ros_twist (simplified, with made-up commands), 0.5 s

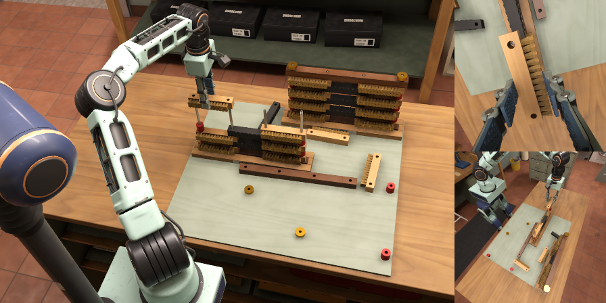R 609 87 1092, 1 0 -100, -100 0 -1, 39. Base. Camera -403 -382 2131, 60 26 -76, 27 -96 -11

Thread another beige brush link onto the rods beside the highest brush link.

twist: {linear: {x: 0.000, y: 0.000, z: -0.076}, angular: {x: 0.00, y: 0.00, z: 0.00}}
gripper: {position: 0.030}
cmd_vel: {linear: {x: 0.000, y: 0.000}, angular: {z: 0.000}}
